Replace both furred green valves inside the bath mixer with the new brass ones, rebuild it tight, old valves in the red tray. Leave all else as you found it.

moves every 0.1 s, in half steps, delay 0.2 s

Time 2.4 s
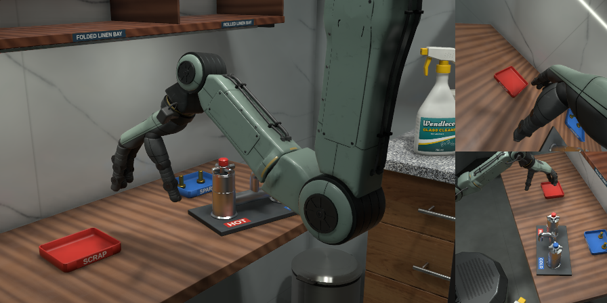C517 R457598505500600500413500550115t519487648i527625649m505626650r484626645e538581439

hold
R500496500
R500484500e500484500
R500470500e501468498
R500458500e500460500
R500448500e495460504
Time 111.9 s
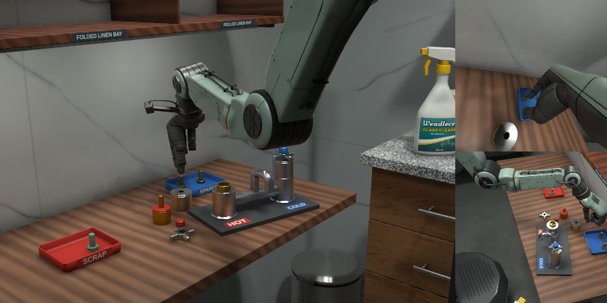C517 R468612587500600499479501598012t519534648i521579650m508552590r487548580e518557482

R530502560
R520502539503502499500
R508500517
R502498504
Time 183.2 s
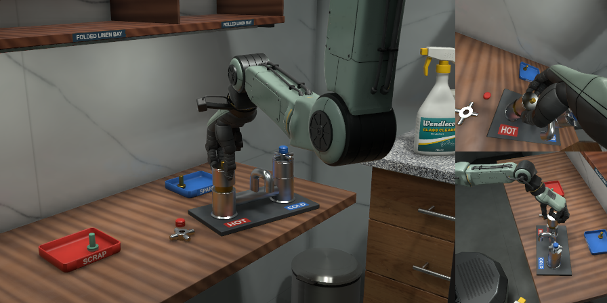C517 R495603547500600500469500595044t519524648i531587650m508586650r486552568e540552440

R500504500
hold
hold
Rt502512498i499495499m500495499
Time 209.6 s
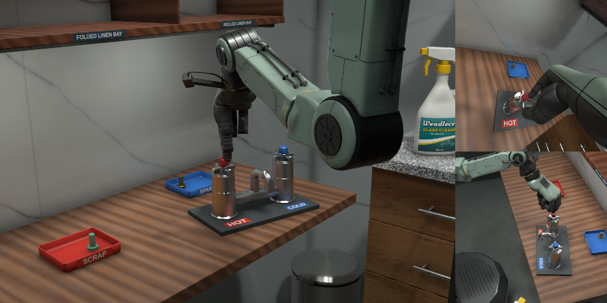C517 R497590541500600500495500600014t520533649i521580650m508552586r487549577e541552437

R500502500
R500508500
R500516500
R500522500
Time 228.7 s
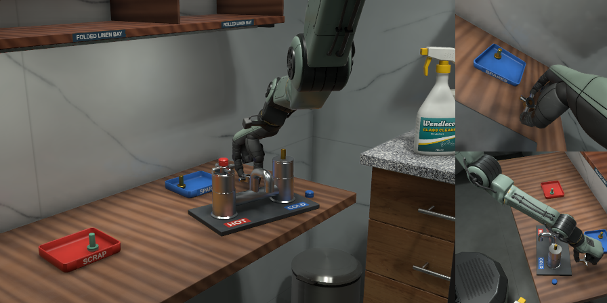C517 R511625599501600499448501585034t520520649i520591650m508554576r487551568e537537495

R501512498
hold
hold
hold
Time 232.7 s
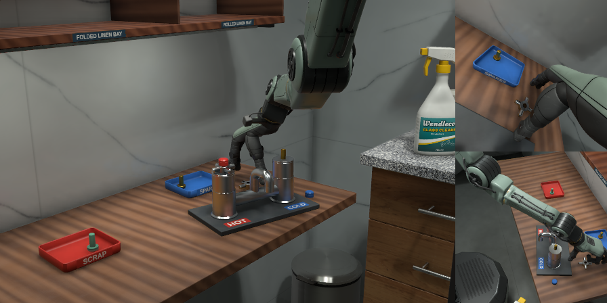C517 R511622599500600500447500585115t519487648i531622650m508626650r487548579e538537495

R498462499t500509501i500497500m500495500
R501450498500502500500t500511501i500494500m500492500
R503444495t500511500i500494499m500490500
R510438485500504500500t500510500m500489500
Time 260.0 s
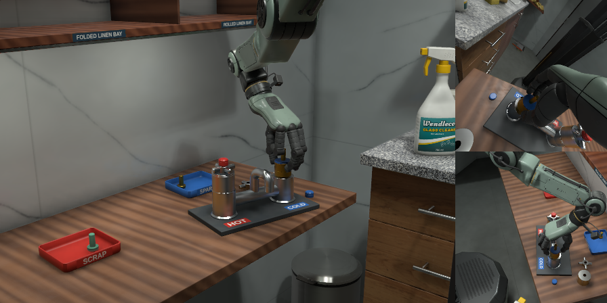C517 R531606570500600500558500418043t520525649i531587650m508587650r487549580e525516515

R498498499500498500500t500499500i500495500m500495500
R500500500t499500500i500499500m500499500
R500500500500496500500t501520495i499491497m499491496r500500498
R500500500500480500500t504541486i498482494m499483492r500500496
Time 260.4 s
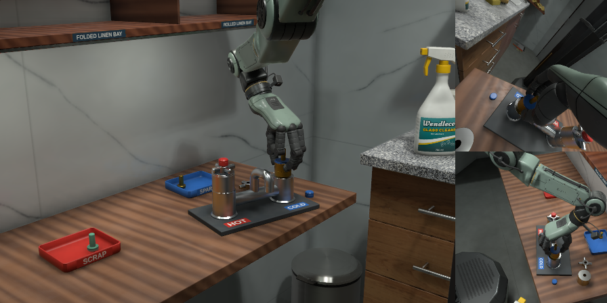C517 R531606570500600500559500419036t520527649i531582650m508582650r487549580e525516514

R500500500500460500500t506553476i497474490m499475488
R498498499500448500500r500500496
R499498497500440500500i496474491m499474489r500500497
R501498498501434498500r500500497
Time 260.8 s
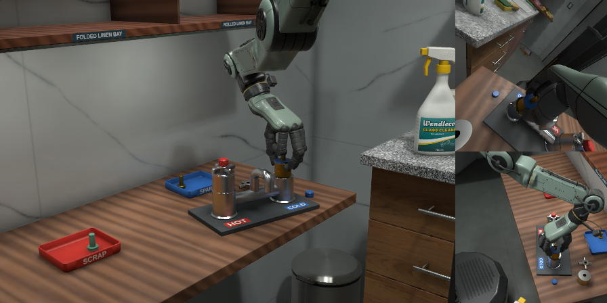C517 R531606570500600500571500430031t520530648i531580650m508581649r487549576e525523509

R501498498501430498500r500501497
R499500497500424500500
R499500497502422501500m498474488r500501497
R501500498503422499500
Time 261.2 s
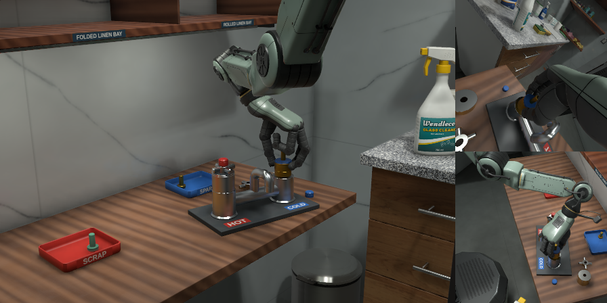C517 R531606570500600499596500472031t520530648i530580650m509581650r487549572e525537493

R501500498501420498500i497473490r500501497
R501500498500420500500
R501500498502422501500
R501500498502426501500
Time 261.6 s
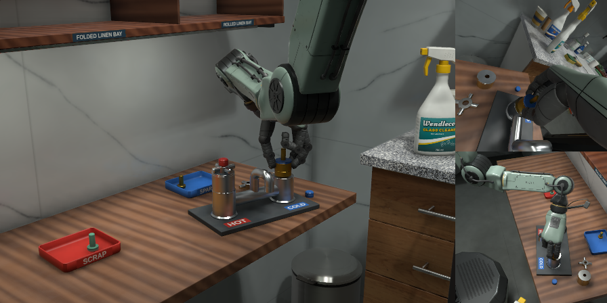C517 R530606570500600499595500532031t520530648i531580650m509581650r487550569e529548475

R500500500502430501500
R500500500502434501500
R500498500502436501500
R500498500502440501500
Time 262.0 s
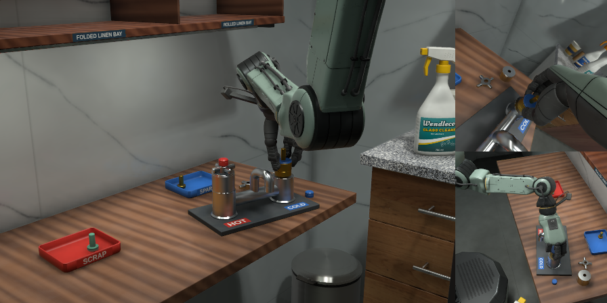C517 R531606570501600499563500578031t520530648i532580650m509581650r487551568e536554461

R500498500501442503500
R500498500501444503500
R500498500500444500500
R500498500500444500500
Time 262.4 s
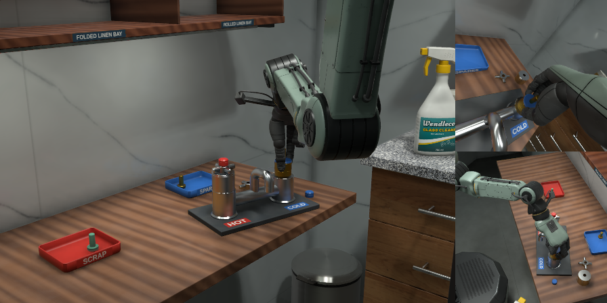C517 R531606570501600500520500598031t520531648i532580650m509581650r487551568e540555454

R500498500501444503500
R500498500501444503500
R500500500499444502500
R500500500499440502500
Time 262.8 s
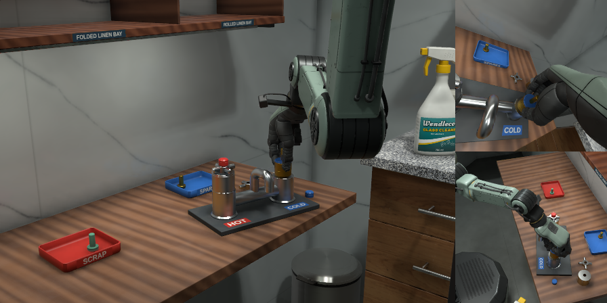C517 R531606570501600500477500597031t520531648i532580650m509581650r487551568e543555455

R500498500499436502500
R500498500498434499500t507551476r500501499
R500500500498430499500
R500500500500426500500
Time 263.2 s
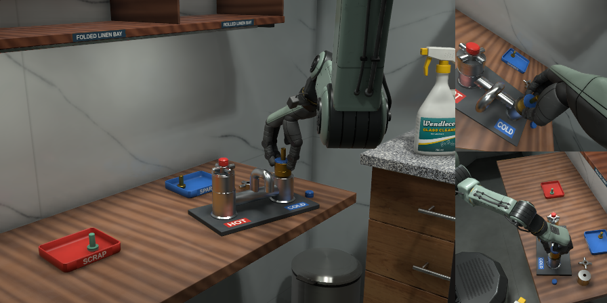C517 R531605570500600500436500577031t519531648i532580650m509581650r487551568e546553464

R500498500500424500500
R500500500497422501500
R500500500497420501500
R500498500500422500500
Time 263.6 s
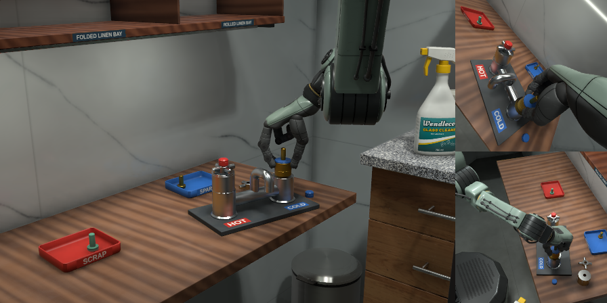C517 R531605570500600501405500531031t519531648i532580650m509581650r487552567e549546480

R498498499500424500500
R498498499498430499500t508551477
R498498499498436499500
R498498499501440498500
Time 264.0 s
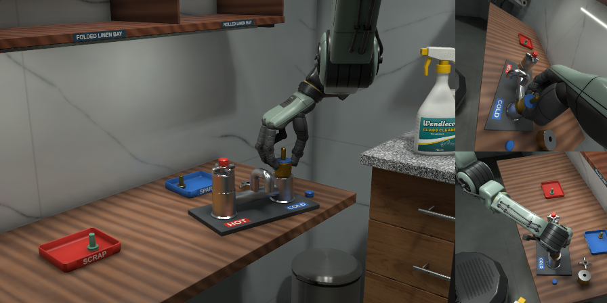C517 R531605570499600500404500472031t519530648i532579650m509581650r487552567e550534499

R499498497501450498500
R499498497500462500500
R501498498498478499500
hold
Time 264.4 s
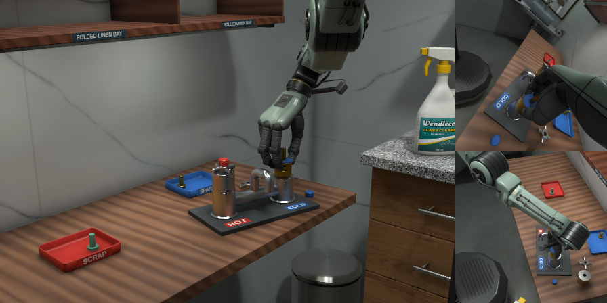C517 R531605570500600501426500433031t520530648i532579650m509581650r487552567e546520513

hold
Rt507550478i495475491m498475489
Rt503525493i497488497m499488496
R500500500500502500500t501500500i501500500m501500500
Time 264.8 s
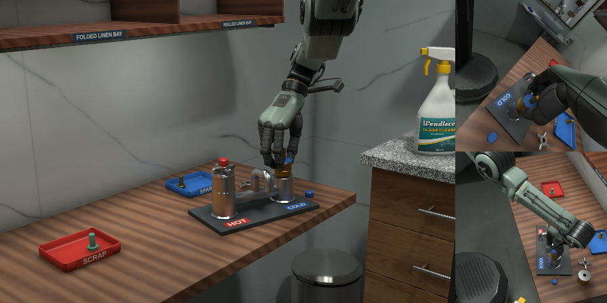C517 R531605570500600500434500425031t520530648i532579650m509581650r487552567e545515517

R498500499500504500500t500499500i501500500m501500500
Ri501501500m501501500
Rt500501500
R502500501500506500500t500501500i500502500m500502500
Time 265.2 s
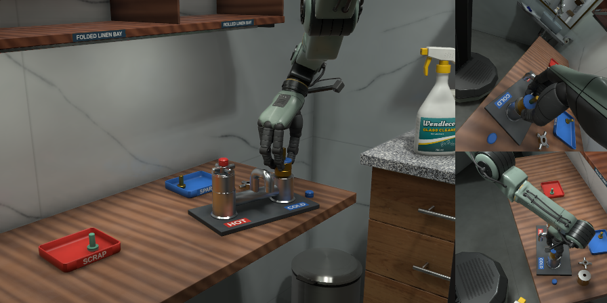C517 R530605570500600500433500426035t520527649i532581650m509582650r487552567e545515517

R500500500500522500500t501497499i500505499m500505499r500499501
R500500500500540500500t500494499i499508500m499509499r500498506
R501500498502552501500t500495500i499506500m499506500r500497508
R501500498502560501500t499499500m499502500r500497508
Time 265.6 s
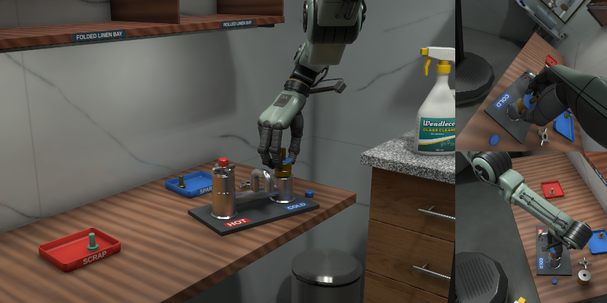C517 R530605570500600499424500435040t520526648i532584650m509586650r487551568e546518515

R501502498500566500500r500499506
R500502500500572500500r500500504
R500500500502574501500m500499500
R498500499502576501500r500500502
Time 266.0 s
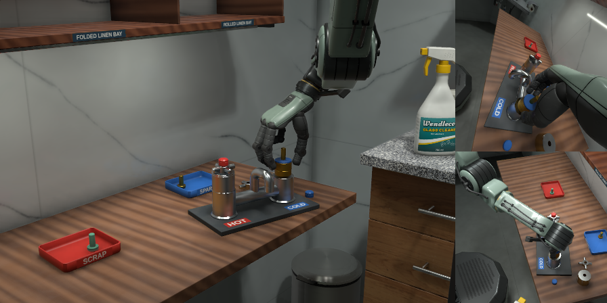C517 R531605570500600499403500477047t519523648i531589650m508590650r487548577e550533500

R499500497500578500500
R501502498501580498500
R500502500503578499500
R500502500503574499500
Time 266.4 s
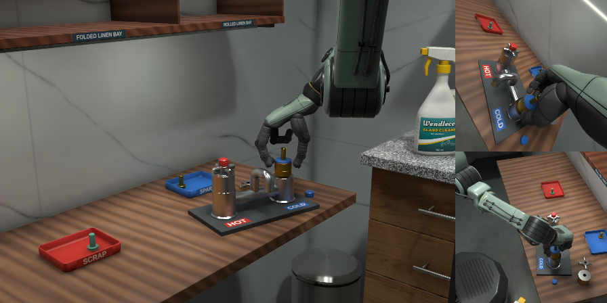C517 R531605570500600499407500536047t519523648i531589650m508589650r487548580e549545482

R500500500501570498500
R499500502500566500500
R499502502501562498500
R500502500501560498500
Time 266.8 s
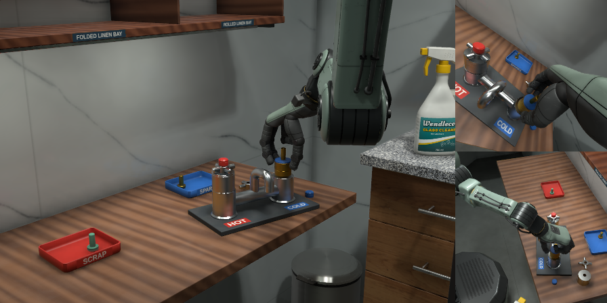C517 R531605570500600499440500580047t519523648i531589650m508589650r487548580e546553465

R500500500501558498500
R500500500501556498500
R500502500501554498500
R499502502501554498500
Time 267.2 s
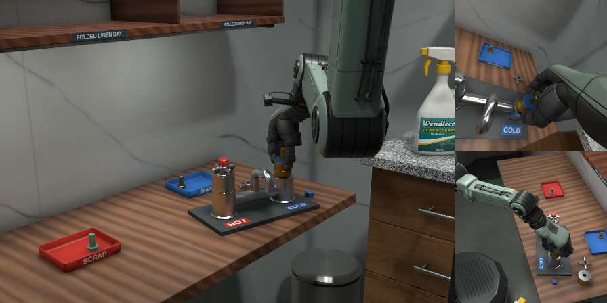C517 R531605570500600500482500598047t519523648i531589650m508589650r487548580e543555456

R499500502500554500500
R498500499500556500500
R498500499500558500500
R499500502498560499500
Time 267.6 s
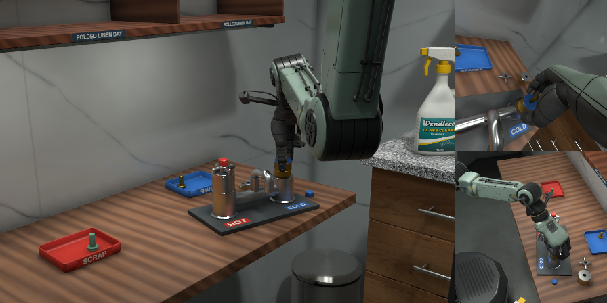C517 R531605570499600500524500597047t519523648i531589650m508589650r487548580e540555454

R499500502498564499500
R499500502498566499500
R500502500498572499500
R500500500498576499500
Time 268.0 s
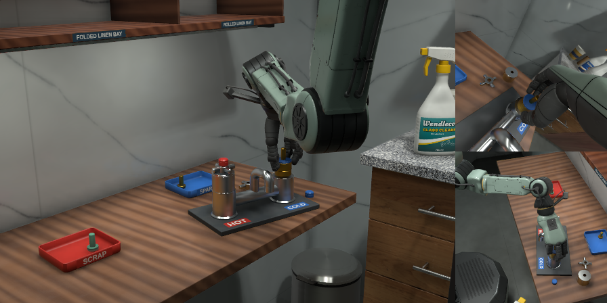C517 R531605570500600500566500575047t519523648i531589650m508589650r487548580e536554460

R498500499498578499500
R498500499498580499500
R499500502498580499500
R499500502499578502500
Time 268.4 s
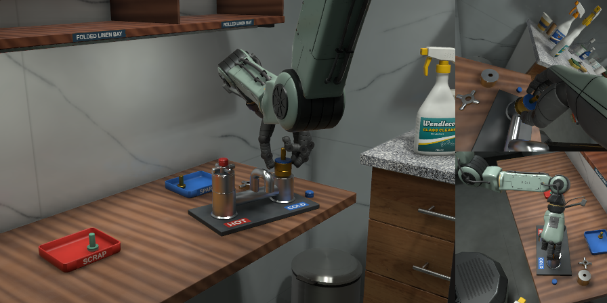C517 R531605570500600501597500525047t519523648i531589650m508589650r487548580e530549473

R500500500499578502500
R501500498497576501500
R501498498496570502500
R500498500498564503500
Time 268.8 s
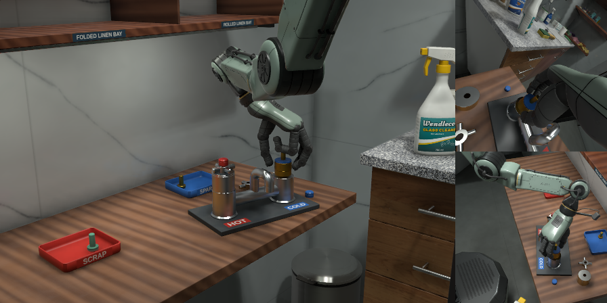C517 R530605570501600501594500466047t519523648i531589650m508589650r487548580e525538492

R500498500499560502500
R500498500499550502500
R501498498499536502500
R501498498499520502500
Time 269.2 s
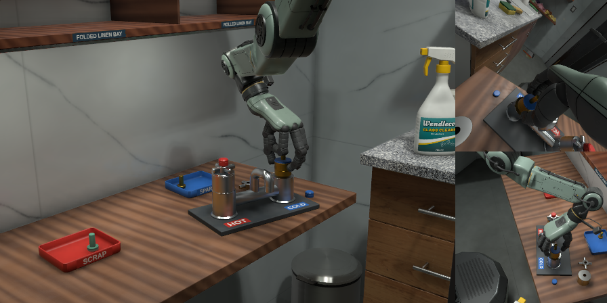C517 R530605570501600501568500426047t519523648i531589650m508589650r487548580e524523508

hold
hold
Ri500499500
R499500502500498500500t500503500i500496500m500496500
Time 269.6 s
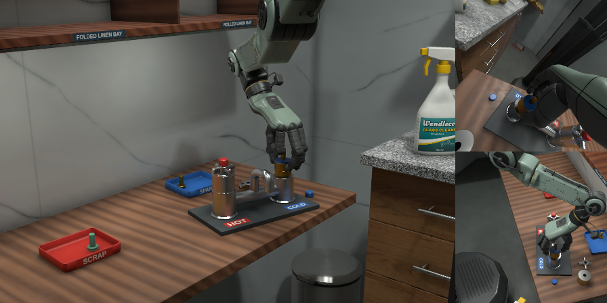C517 R531605570500600500558500418047t519523648i531589650m508589650r487548580e526517514

Rt500504500i500495500
R500500500500498500500i500495500m500496500
Rt500503500i500495500m500496500
Rt500503500i500495500m500496500
R500500500500498500500i500495500m500496500
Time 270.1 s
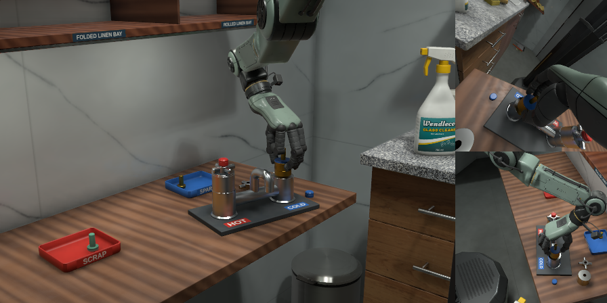C517 R531605570500600500559500419039t520526648i531584650m508585650r487548580e525516514

R500500500500494500500t500498500i499500500m500496500
R500500500500480500500t500508499i499495499m500497499r500500499
R498500499500462500500t502529492i498485496m500488495r500500497
R497500501500448500500t505544483i497477492m499480491r500500496
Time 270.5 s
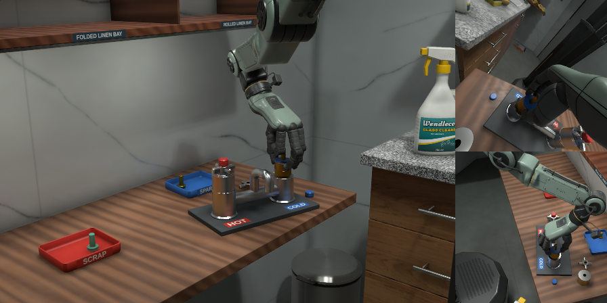C517 R531605570500600500560500420035t520527648i531581650m508581650r487548580e525517513

R498500499500440500500t506550478i496473490m499476489
R500500500500434500500m499476489r500500496
R501500498500428500500t505550477i497471489m500475488
R499500497503424499500r500500497
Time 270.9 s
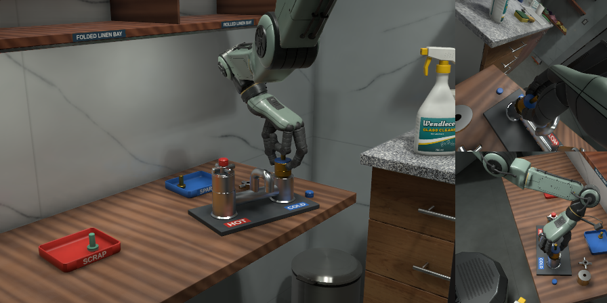C517 R531605570500600500585500447030t520531648i530580650m507580649r487548576e524530502

R499500497503422499500r500501497
R500500500500420500500
R500500500500420500500i493474490m497474488r500501497
R500500500502422501500
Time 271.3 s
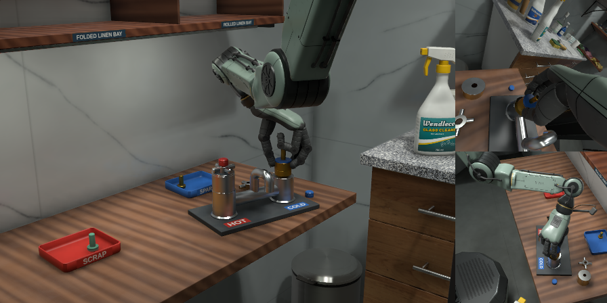C517 R531605570500600500600500502030t519530648i534578650m510580649r487549572e527543483

R498500499502424501500t508550477r500501497
R499500497502426501500
R501500498502428501500i497472489r500502499
R501500498502432501500
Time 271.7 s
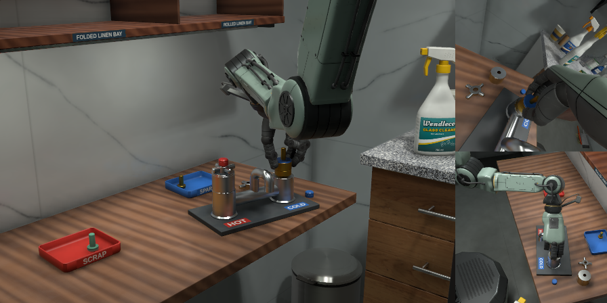C517 R530605570500600499582500558030t519531648i530579650m508580649r487550569e533552467

R499500497502436501500
R498500499502440501500
R498500499500442500500
R498500499500444500500
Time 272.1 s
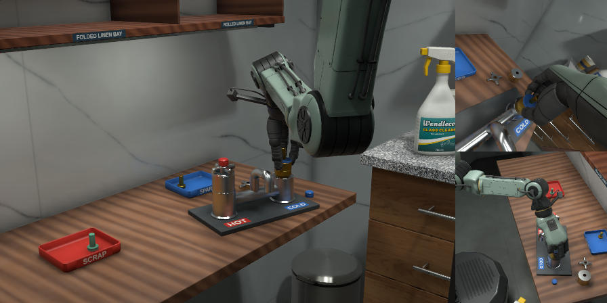C517 R531605570500600500542500591030t521531648i533579650m508580649r487552568e538555456

R498500499501444503500
R498500499501444503500
R498500499499446502500
R498500499499444502500
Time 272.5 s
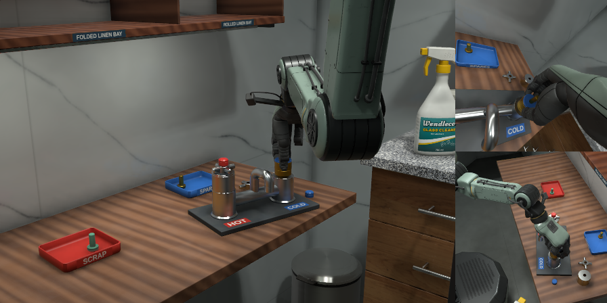C517 R531605570501600500499500600030t520531648i533579650m508580649r487552568e541555454

R498500499499442502500
R499500497499440502500
R499500497499436502500
R498500499499432502500
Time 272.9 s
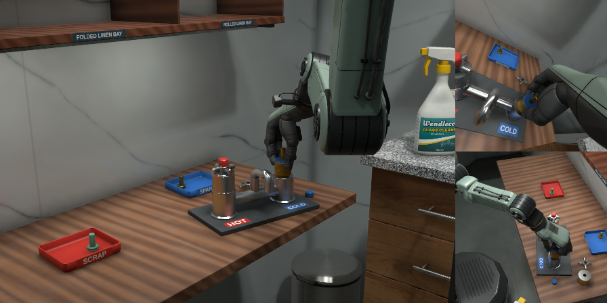C517 R531605570501600500457500590030t520531648i533579650m508580649r487552568e544554459

R498500499498430499500
R501500498498426499500
R501500498499424502500
R501500498499422502500
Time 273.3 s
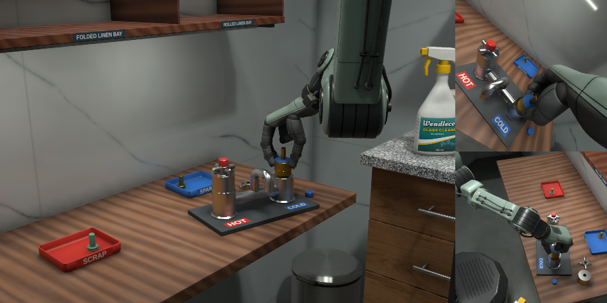C517 R531605570500600500418500557030t520531648i533579650m508580649r487552568e547550471

R499500497498422499500
R498500499498422499500
R501500498500424500500
R501500498500430500500
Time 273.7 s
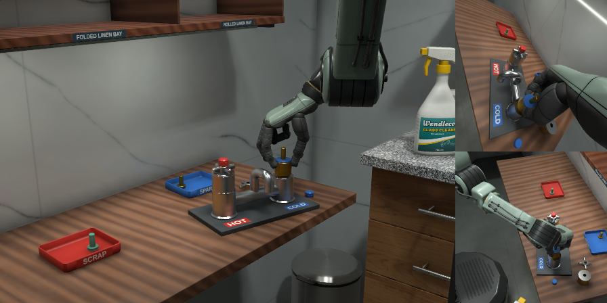C517 R531605570500600500400500501030t520531648i533579650m508580649r487552568e550541490

R500500500498436499500
R501500498498440499500
R499500497500450500500
R499500497500462500500
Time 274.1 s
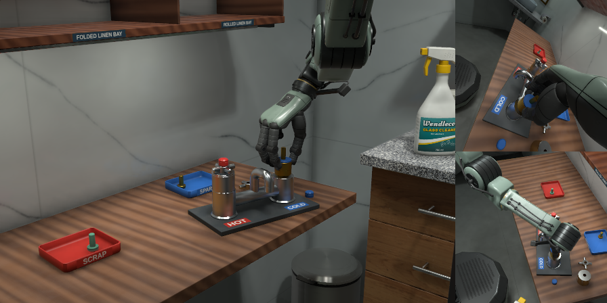C517 R530605570500600500414500448029t520531648i533579650m508580649r487552568e548526507

R499500497500480500500
R501500498500494500500
hold
hold
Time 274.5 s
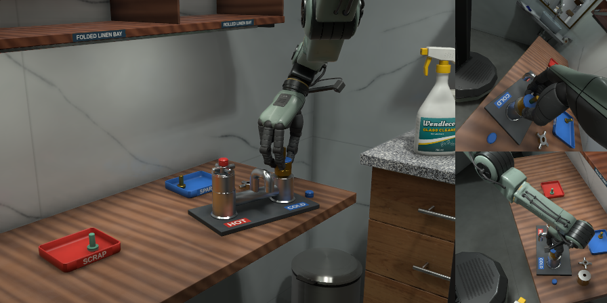C517 R530605570499600500433500426030t520530648i533578650m508579649r487552568e545516516

Rt505537486i496480493m499482493
Rt501511498i498494499m500495499
R501500498501504498500t500499500i500501500m500501500
hold
R500500500i500501500
